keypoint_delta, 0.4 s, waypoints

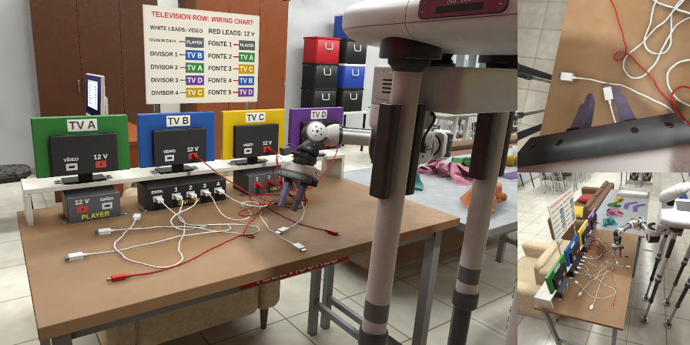R 95 384 1149, -33 87 -38, -78 -2 63, 35. Base. Camera 467, 1 25 97, 100 -3 0

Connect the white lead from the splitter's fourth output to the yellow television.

R497564500495499501498500504 B500500500
